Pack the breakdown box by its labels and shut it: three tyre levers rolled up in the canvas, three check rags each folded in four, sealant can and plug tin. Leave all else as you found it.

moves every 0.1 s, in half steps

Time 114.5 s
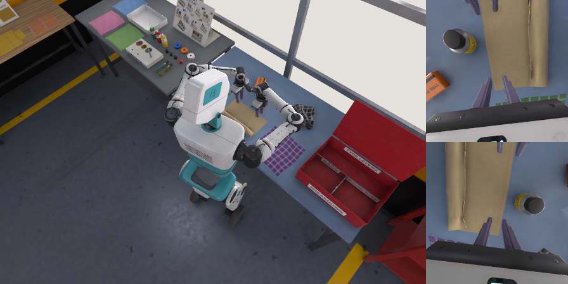C561 R555867498500600499571500570030e589792432 L524867530500600500429500430030e452780520

R504536502 L504538504
R504534502 L504536504
R502528502 L502530502
R500520502 L500520502
L500510502
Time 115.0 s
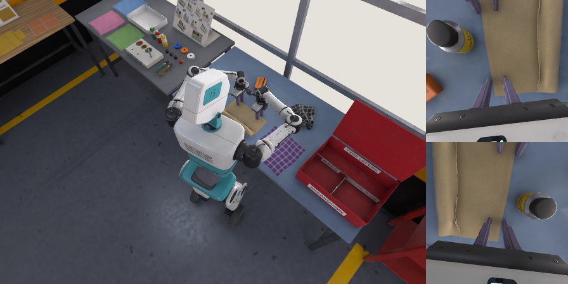C561 R556875499500600500571500570030e588796432 L524875531500600500429500430030e453785520

hold
R500506500
hold
R498506498500500500490 L498506500500500500470
R496506494500500500490 L494506496
R492506492500500500490 L492506492e494492502
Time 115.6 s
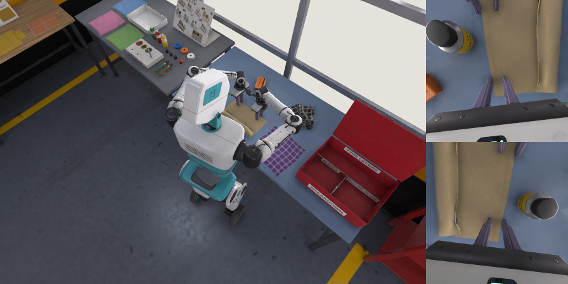C561 R555875498500600500571500570030e589796432 L524875530500600500429500430016e453785520

R490504490 L490506490
R492504490498500500490 L490506494
R496504492498500500490 L492506494
R498504496500500500493
R500504498500500500495
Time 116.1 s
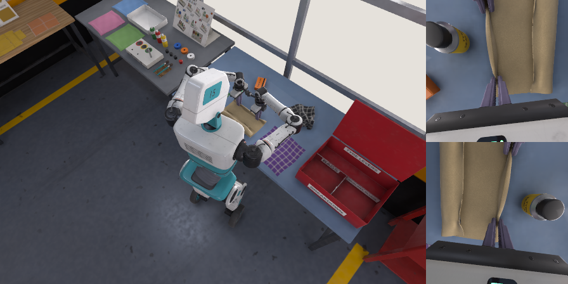C561 R553875496500600500571500570007e589796431 L522875529501600500429501430007e451783520

hold
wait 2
R500492498 L496494498
R498480496 L494480496
R494464492 L492464492
R490454488 L488454488
